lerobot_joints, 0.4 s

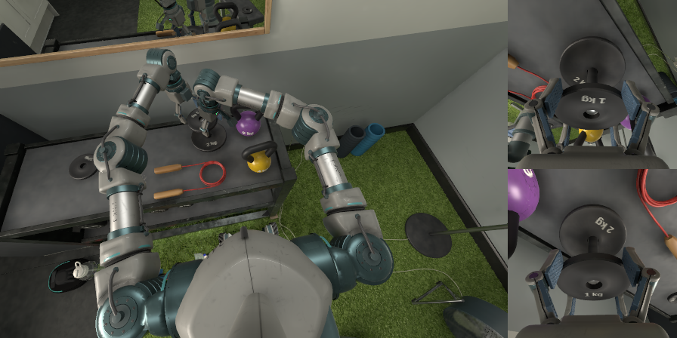R joints 95 6 -81 71 -95 90 -162, 574 53 971, 11 11 -99, -71 70 0, 80. L joints 95 13 -78 42 90 -101 -104, 649 131 973, -11 -11 -99, 72 -70 0, 80. Torso joints 310. Base. Head -12 66. Camera 93 -12 1589, 39 -8 -92, -20 -98 0
{"right_j1.pos": 94.8, "right_j2.pos": 6.3, "right_j3.pos": -81.3, "right_j4.pos": 70.6, "right_j5.pos": -95.5, "right_j6.pos": 89.9, "right_j7.pos": -161.8, "right_grip.pos": 83, "left_j1.pos": 95.1, "left_j2.pos": 12.7, "left_j3.pos": -77.8, "left_j4.pos": 41.9, "left_j5.pos": 90.0, "left_j6.pos": -101.1, "left_j7.pos": -104.0, "left_grip.pos": 83, "t1.pos": 309.5, "forward.pos": 0.0, "left.pos": 0.0, "turn_left.pos": 0.0, "pan.pos": -11.6, "tilt.pos": 66.0}

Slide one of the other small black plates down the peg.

{"right_j1.pos": 94.6, "right_j2.pos": 6.1, "right_j3.pos": -81.2, "right_j4.pos": 70.5, "right_j5.pos": -96.2, "right_j6.pos": 88.6, "right_j7.pos": -161.6, "right_grip.pos": 81, "left_j1.pos": 94.6, "left_j2.pos": 12.7, "left_j3.pos": -77.5, "left_j4.pos": 42.9, "left_j5.pos": 90.8, "left_j6.pos": -101.2, "left_j7.pos": -103.8, "left_grip.pos": 81, "t1.pos": 309.7, "forward.pos": -0.1, "left.pos": 0.1, "turn_left.pos": 0.0, "pan.pos": -11.6, "tilt.pos": 66.0}
